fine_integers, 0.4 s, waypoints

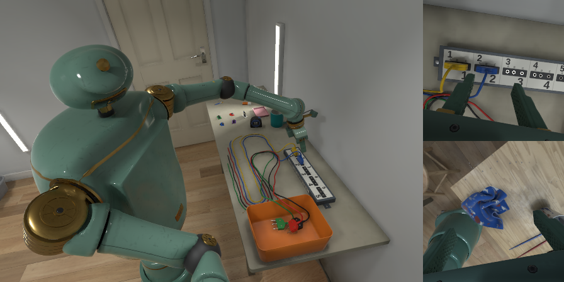R 387 -418 207, 0 0 -100, 0 -100 0, 110. L 550 476 137, 23 8 -97, 29 -96 -1, 54. Base. Camera 453 -424 839, -28 76 -59, 96 24 -14
38745,-41757,20688,-31413,1,-1,11000,54956,47568,13726,-30438,-4469,-3780,5397,0,0,0

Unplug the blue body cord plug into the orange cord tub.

38767,-41790,20660,-31414,2,2,11000,55198,49053,4639,-30033,-5884,-3961,5397,7,-13,0
